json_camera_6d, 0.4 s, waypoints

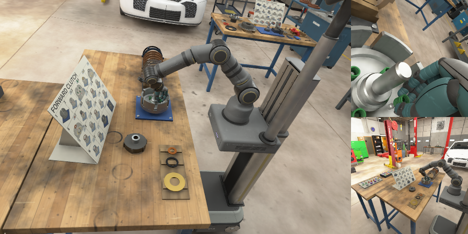R -81 -90 1219, -17 76 63, 68 -37 63, 7, tips 12 29 104, 20 49 105, 5 49 105. Base. Camera 1660, 17 -76 -63
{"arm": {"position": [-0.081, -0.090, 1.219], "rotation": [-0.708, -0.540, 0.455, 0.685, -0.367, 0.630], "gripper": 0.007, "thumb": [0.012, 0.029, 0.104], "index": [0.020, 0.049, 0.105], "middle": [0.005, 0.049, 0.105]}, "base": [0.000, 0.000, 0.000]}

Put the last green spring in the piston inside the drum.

{"arm": {"position": [-0.083, -0.078, 1.228], "rotation": [-0.706, -0.549, 0.448, 0.689, -0.385, 0.614], "gripper": 0.000, "thumb": [0.014, 0.039, 0.101], "index": [0.018, 0.043, 0.103], "middle": [0.005, 0.045, 0.103]}, "base": [0.000, 0.000, 0.000]}
